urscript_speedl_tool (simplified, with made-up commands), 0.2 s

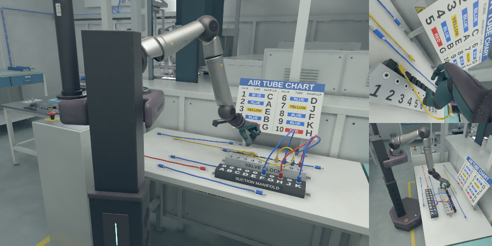R 336 444 1155, 46 87 -16, 55 -14 82, 15, tips 17 26 107, 17 68 108, 6 44 74, -10 40 66, -22 39 59. Base. Camera 554, 1 29 96, 100 -2 0

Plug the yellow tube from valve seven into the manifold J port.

speedl(in_tool([0.127, -0.004, -0.026, 0.36, 1.19, 0.07]), a=5)
rq_move(215)
set_thumb([0.000, 0.000, 0.000])
set_index([0.000, 0.000, 0.000])
set_middle([0.000, 0.000, 0.000])
set_ring([0.000, 0.000, 0.000])
set_little([0.000, 0.000, 0.000])
set_base([0.000, 0.000, 0.00])
